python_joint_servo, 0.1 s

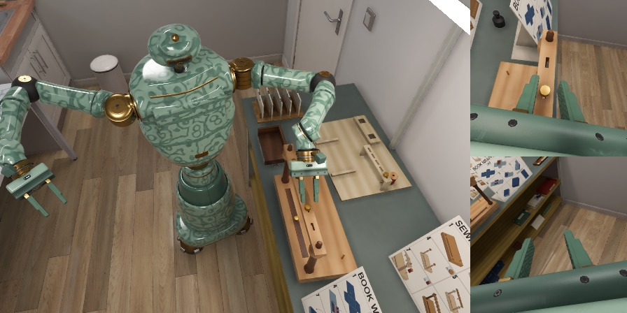R joints 64 126 -58 115 -43 50 -64, 363 -495 392, 77 36 -53, 42 -91 0, 46. L joints 98 54 -85 104 -131 65 18, 610 223 312, 69 -26 -67, -35 -94 -1, 30. Torso joints 375. Base. Camera 995 -154 1173, -58 21 -79, 39 92 -4
right.servo_j([1.125, 2.200, -1.007, 2.001, -0.758, 0.867, -1.109])
right.gripper.move(0.046)
left.servo_j([1.710, 0.942, -1.483, 1.811, -2.284, 1.140, 0.319])
left.gripper.move(0.030)
torso.move(0.375)
base.move(0.000, 0.000, 0.000)

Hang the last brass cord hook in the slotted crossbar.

right.servo_j([1.125, 2.203, -1.003, 2.000, -0.757, 0.871, -1.108])
left.servo_j([1.755, 0.938, -1.486, 1.802, -2.252, 1.169, 0.295])
torso.move(0.373)
